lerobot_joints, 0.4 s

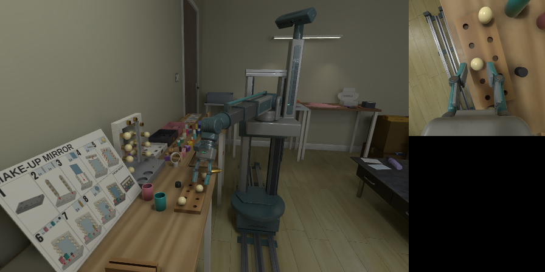R joints 24 89 140 144 5 -61 -10, 835 -325 65, 46 -12 -88, -25 -97 0, 39. Torso joints 573. Base. Camera 1605 -189 492, -94 -15 -29, -16 99 1
{"j1.pos": 23.7, "j2.pos": 88.7, "j3.pos": 139.8, "j4.pos": 143.9, "j5.pos": 5.0, "j6.pos": -61.0, "j7.pos": -10.3, "grip.pos": 41, "t1.pos": 572.9, "forward.pos": 0.0, "left.pos": 0.0, "turn_left.pos": 0.0}

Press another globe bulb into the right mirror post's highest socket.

{"j1.pos": 23.5, "j2.pos": 86.8, "j3.pos": 144.2, "j4.pos": 148.3, "j5.pos": 5.0, "j6.pos": -59.1, "j7.pos": -10.4, "grip.pos": 41, "t1.pos": 572.9, "forward.pos": 0.0, "left.pos": 0.0, "turn_left.pos": 0.0}
